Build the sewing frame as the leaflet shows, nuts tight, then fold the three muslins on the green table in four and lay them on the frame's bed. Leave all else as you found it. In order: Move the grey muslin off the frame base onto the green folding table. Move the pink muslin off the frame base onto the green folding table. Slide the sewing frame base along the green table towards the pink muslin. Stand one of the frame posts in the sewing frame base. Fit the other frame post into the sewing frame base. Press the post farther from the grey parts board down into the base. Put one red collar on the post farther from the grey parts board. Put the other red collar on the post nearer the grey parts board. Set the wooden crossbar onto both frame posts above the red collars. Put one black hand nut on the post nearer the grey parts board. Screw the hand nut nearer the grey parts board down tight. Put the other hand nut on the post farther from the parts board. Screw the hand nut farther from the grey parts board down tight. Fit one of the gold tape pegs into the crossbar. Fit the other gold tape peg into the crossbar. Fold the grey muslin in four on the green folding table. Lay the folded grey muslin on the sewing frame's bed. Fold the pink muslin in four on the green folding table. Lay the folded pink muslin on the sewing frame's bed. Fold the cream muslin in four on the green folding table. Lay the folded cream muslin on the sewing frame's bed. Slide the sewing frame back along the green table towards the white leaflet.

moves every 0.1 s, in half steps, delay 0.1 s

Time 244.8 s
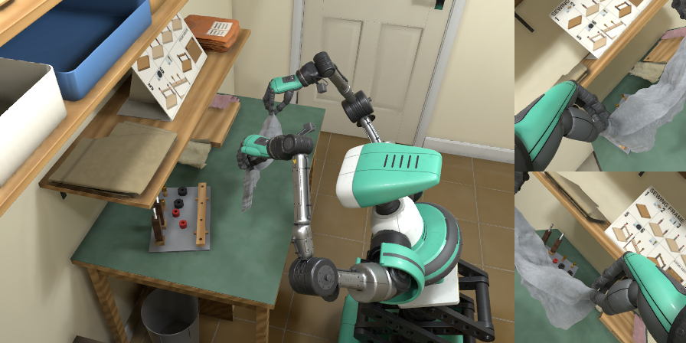C543 R514734579469595498405469492000t516537624i522550626m504550626r488547622l472549609e594759620 L497734516475595519576531443000t516459623i522449625m504450624r488453622l472451609e535753430

hold
hold
hold
hold
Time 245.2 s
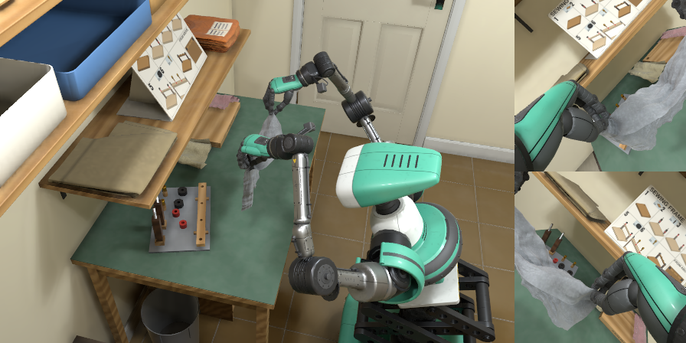C543 R514734580469595497405469492000t516537624i522550626m504550626r488547622l472549609e594759620 L497734517475595519576531443000t516459623i522449625m504450624r488453622l472451609e535753430

hold
hold
hold
E505502
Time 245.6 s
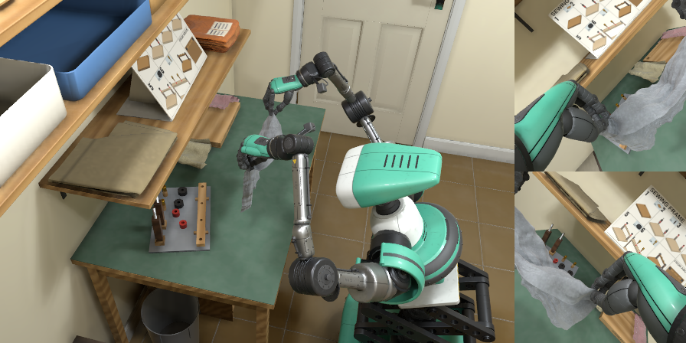C543 R514734580469595497405469492000t516537624i522550626m504550626r488547622l472549609e594759620 L497734517475595519576531443000t516459623i522449625m504450624r488453622l472451609e535753430

E526511
E554523
E575532
E575532
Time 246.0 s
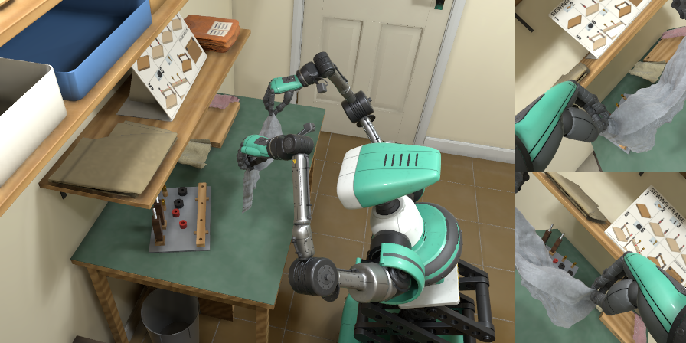C543 R514734580469595497405469492000t516537624i522550626m504550626r488547622l472549609e594759620 L497734517475595519576531443000t516459623i522449625m504450624r488453622l472451609e535753430

E553523
hold
hold
hold
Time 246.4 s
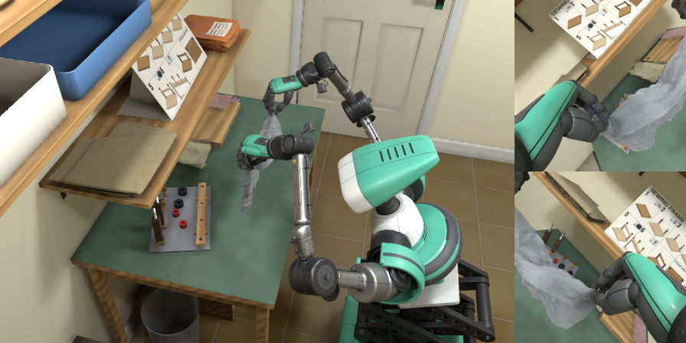C543 R514734580469595497405469492000t516537624i522550626m504550626r488547622l472549609e594759620 L497734517475595519576531443000t516459623i522449625m504450624r488453622l472451609e535753430

hold
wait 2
R498500494 L498500494
R494502488 L494502488
R487504482500500498500 L487504482498500498500
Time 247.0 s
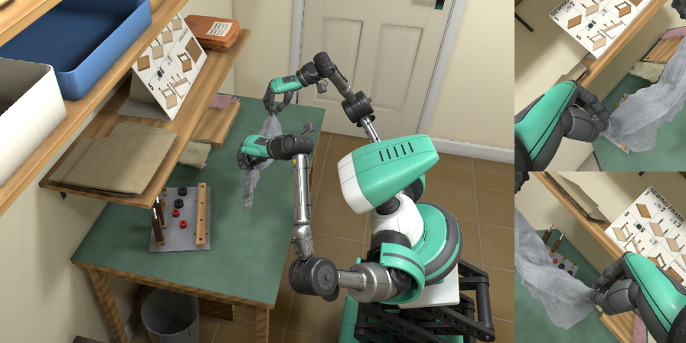C543 R514734579469595497405469492000t516537624i522550626m504550626r488547622l472549609e594759620 L497734516475595519576531443000t516459623i522449625m504450624r488453622l472451609e535753430

R485506479 L485506479498502498500
R481508475500498496500 L481508473498502496500
R477510469500498496500 L477510469
R475514463502500496500 L475514465498502496500
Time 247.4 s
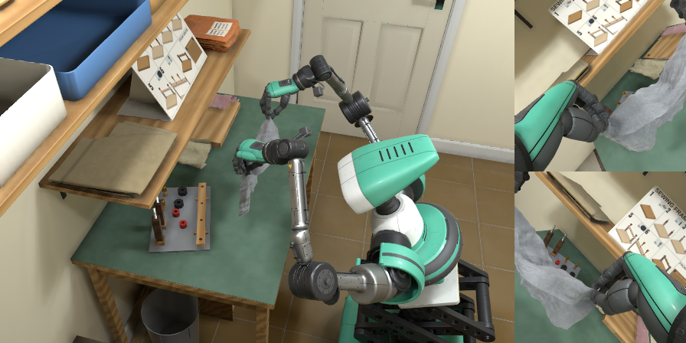C543 R511735575471596497405471491000t516537624i522550626m504550626r488547622l472549609e591758618 L494735512477596518576529442000t516459623i522449625m504450624r488453622l472451609e535755428

R472518461502500496500 L472518461496502496500
R470520459500498494500 L470520459496502496500
R468522461500498494500 L468522459496502496500
R468524461500498496500 L468524461496502496500
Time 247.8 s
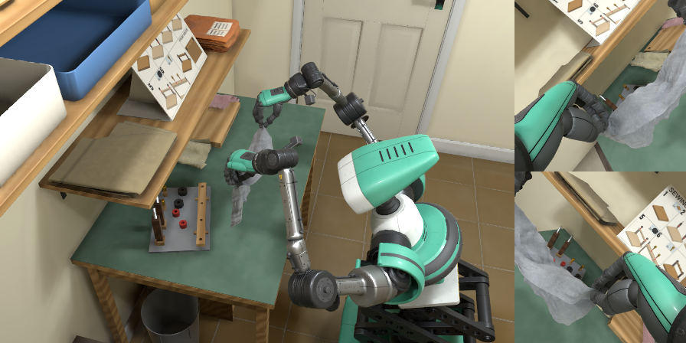C543 R505739567475597498404474490000t516537624i522550626m504550626r488547622l472549609e585757614 L488739504480597516576526440000t516459623i522449625m504450624r488453622l472451609e535758424

R470526461500498496500e479494481 L470526461496502496500
R473528463500500494500 L473526463496502496500
R475526465500500496500 L473526463496502496500
R473530467502498496500 L473528465496502494500
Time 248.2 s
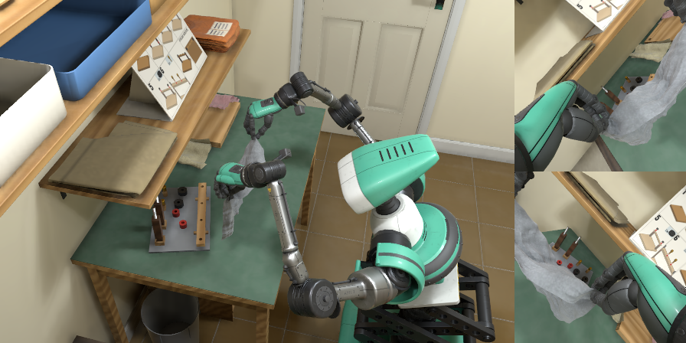C543 R499744560478598497403478490000t516537624i522550626m504550626r488547622l472549609e580756609 L482744496483598514575522438000t516459623i522449625m504450624r488453622l472451609e535762420

R471530469502498494500 L473530467e505514482
R473532471500498494500 L473532467496502496500
R475534471500500494500 L473532467496502494500
R473534471500500492500 L473534469494500492500
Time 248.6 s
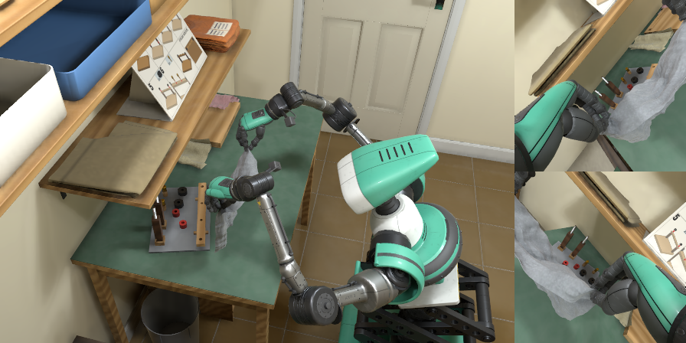C543 R493751553483598498402483488000t516537624i522550626m504550626r488547622l472549609e575757605 L476751489486598511575518437000t516459623i522449625m504450624r488453622l472451609e535766417

R471538469502500490500 L471536467494500492500
R471544471502500490500e477504475 L471540467494500492500
R473546473502500490500e477504475 L471544469494500492500
R477546481502500490500e481508481 L477546475494500494500
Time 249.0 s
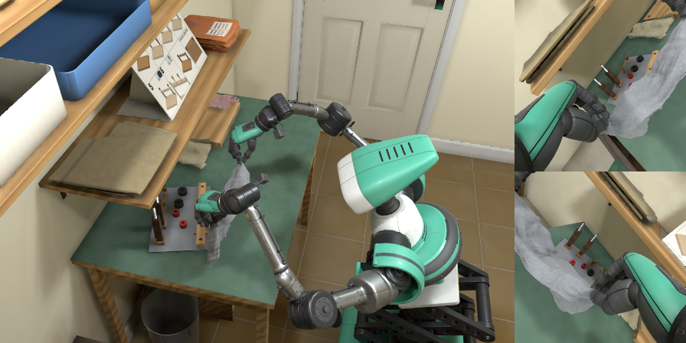C543 R487759547489599499401489488000t516537624i522550626m504550626r488547622l472549609e570758600 L470758482492599507576511436000t515459623i522449625m504450624r488453622l472451609e535769416

R483546485502500492500 L483546481494500494500
R494548492500500494500 L492546488494500494500
R506546496500500496500 L500544494496500496500
R518546497 L514546497
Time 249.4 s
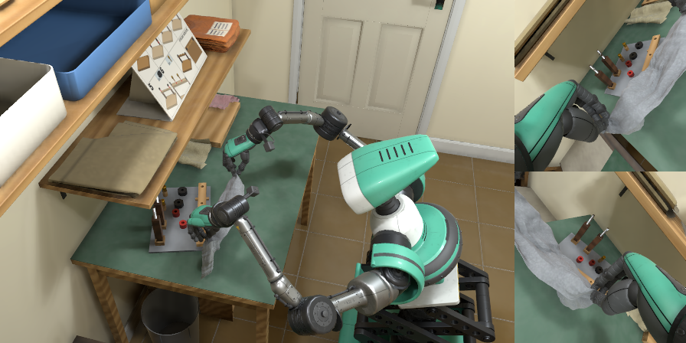C543 R484769543496600499401496488000t516537624i522550626m504550626r488547622l472549609e566761597 L466768478496600503576505435000t515459623i522449625m504450624r488453622l472451609e535772414

R526546495 L524546495
R532546493 L532548491
R536546493 L534546491
R536544493e517514527 L536546491e529516463
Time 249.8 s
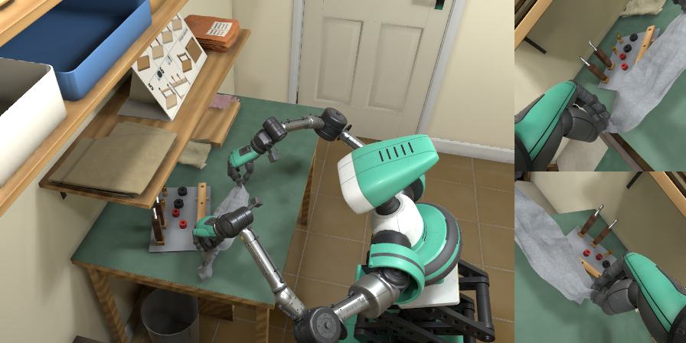C543 R488779543496600499401496488000t516537624i522550626m504550626r488547622l472549609e568765603 L470778477497600502576504435000t515459623i522449625m504450624r488453622l472451609e538778408

R534544493e517512525 L534544493
R534540491 L534542493
R534542491 L536544491500500498500
R534540491 L536542491
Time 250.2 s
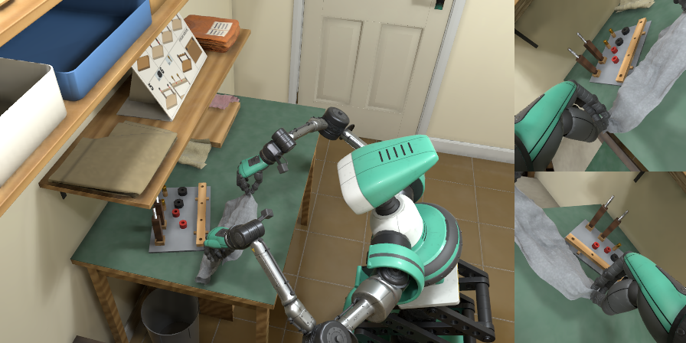C543 R495788541496600500401496488000t516537624i522550626m504550626r488547622l472549609e571769608 L477788475497600502576504435000t515459623i522449625m504450624r488453622l472451609e544782400

R536540491 L538540491
R538540491 L538540491
R538540491 L538540491
R538540491500500498500 L538540491
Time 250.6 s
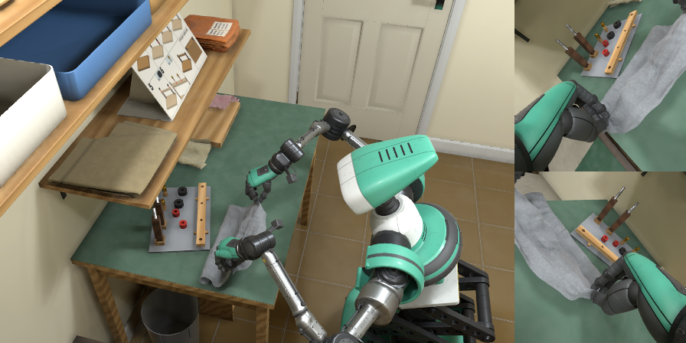C543 R502797539496600500401496488000t516537624i522550626m504550626r488547622l472549609e573772612 L484796473497600502576504436000t515459623i522449625m504450624r488453622l472451609e551785394

R538538491 L538538491
R538536491e513506514 L538538489
R540536490 L540536488
R538534491 L540536490
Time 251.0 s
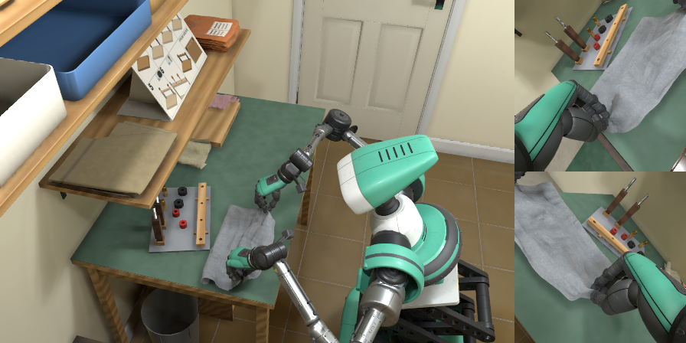C543 R510805537496600499401496488000t516537624i522550626m504550626r488547622l472549609e575775614 L492805471497600502576504436000t515459623i522449625m504450624r488453622l472451609e559787389

R538534491 L538534491
R534530491 L534530491
R530524493 L532524491
R526520493 L526520495
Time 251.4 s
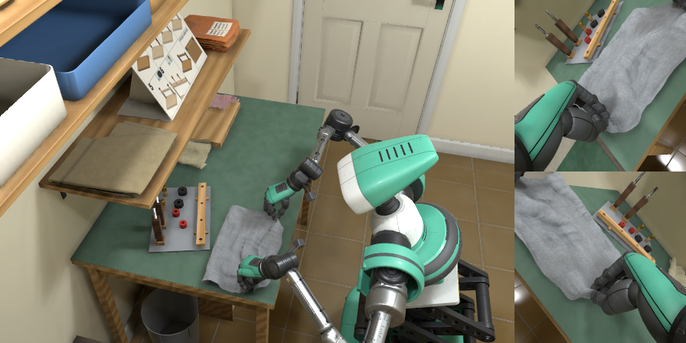C543 R518812535496600500401496488000t516537624i522550626m504550626r488547622l472549609e577777616 L500812469497600502577504436000t515459623i522449625m504450624r488453622l472451609e567788385

R522516495 L522516495
R518514495 L518512495
R514510495 L514510495
hold
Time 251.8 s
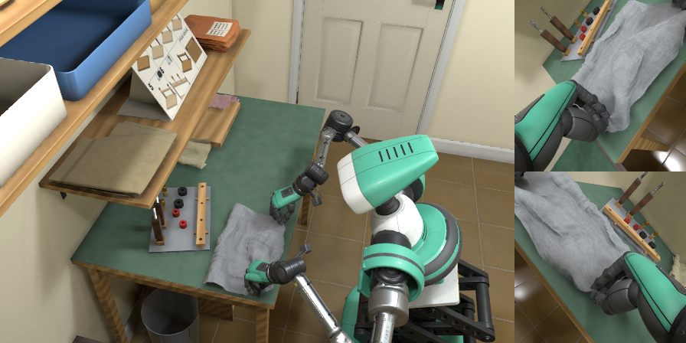C543 R522816534496600500401496488000t516537624i522550626m504550626r488547622l472549609e577778617 L504816468497600502576504436000t515459623i522449625m504450624r488453622l472451609e573788383

L502502500
hold
hold
hold
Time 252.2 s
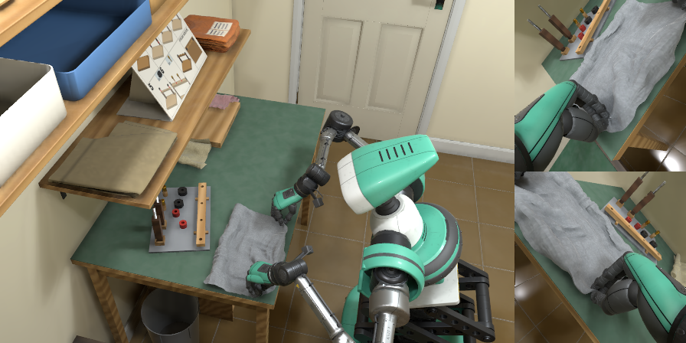C543 R523816533497600500401497488000t516537624i522550626m504550626r488547622l472549609e577778617 L505816467497600502577504436000t515459623i522449625m504450624r488453622l472451609e574788383

Rt501518494i498489496m500496498r500502500l499502501 Lt502487495i498509497m500502499r500497501l499498501
Rt500504498i499504500m500508500r500508500l498510502 Lt500501499i499496500m500491501r500492500l498490502
Rt499488501i500518501m500519501r499524500l499522501 Lt500517501i500480501m500484501r498473502l499478501
Rt500481501i500519500m500523501r499526500l500525500 Lt500523502i499478500m500481501r499472501l500476500
Rt500480501i500521499m500516499r500519500l501517499 Lt500521502m500486500r500481500
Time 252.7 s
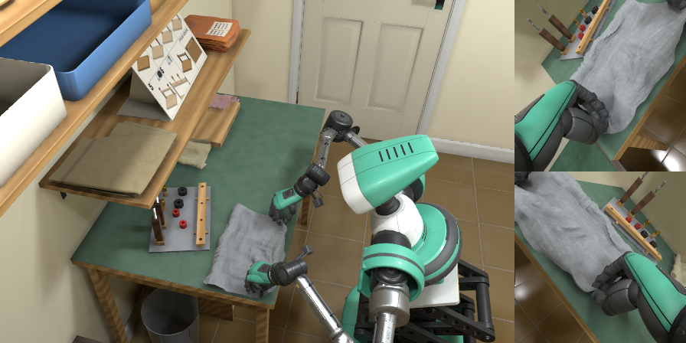C543 R523816533497600500401497488013t515533624i521560626m504562626r487562622l470564611e577778617 L505816467497600502576504436012t515466623i522438626m504439625r487437623l471437611e574788383

Rt500489500i500512499m500509499r501509499l502507499 Li499491499m500489500r501493498l502493499
Rt500497500l501504499 Lm500494500l501496499
Ri500501500 Li500499500
Rl500502499
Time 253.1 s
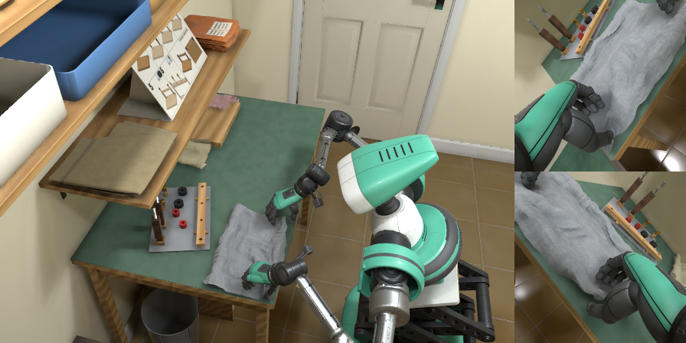C543 R523816533497600500401497488042t515518625i521575625m504575625r488576621l472577610e577778617 L505816467497600502576504436041t515482624i521425625m504425625r487424622l472424610e574788383

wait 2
L500498500
R502498500
hold
L502498500
R500498500 L502496500
hold
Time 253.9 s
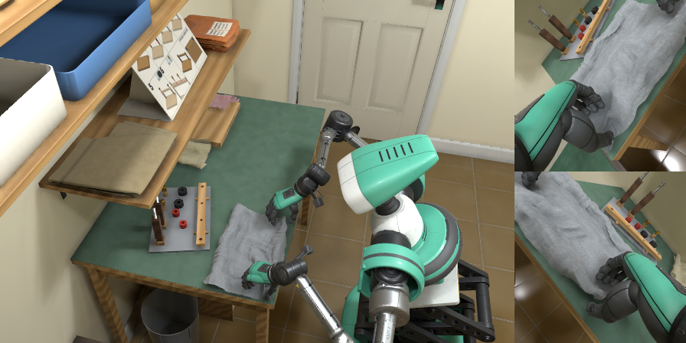C543 R523816533497600500401497488041t515518625i521575625m504575625r488576621l472578609e577778617 L505816467497600502576504436042t515482624i521425626m504425625r487424622l472423609e574788383

R500496500
hold
L500498500
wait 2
R500498500
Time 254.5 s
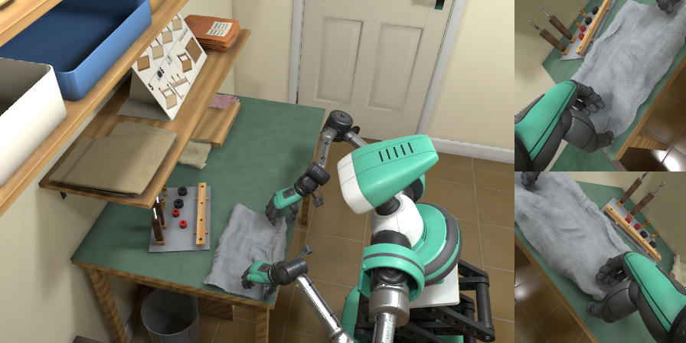C543 R523816533497600500401497488041t515518625i521575625m504575625r488576621l472578609e577778617 L505816467497600502576504436042t515482624i521425626m504425625r487424622l472423609e573788383

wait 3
R500488500t500495500i500505500m500505500r500505500l500505500 L500486500t500505500i500494500m500494500r500495500l500494500
R500474502t500490500i500511500m500511500r500510500l500510500 L498472502t500511500i500489500m500489500r500489500l500488500
R498458504t500489500i500511500m500511500r500511500l500510500e506478500 L494452504i500489500m500489500l501491500
R494448508e508474500 L492444506
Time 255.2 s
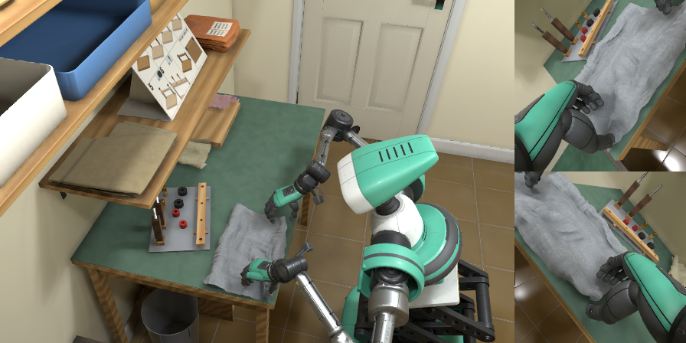C543 R523812534497600499401497488055t515512625i521582625m504582626r488583621l472585609e577777617 L505812468497600502576504436056t515489624i521417626m504417625r487417622l472413610e572788383

R492452510 L492452510l501499500
R491464514 L491468514
R489478518500502500500l500501500 L487480521500498500500l499497499
R487484523500504500500 L487486527
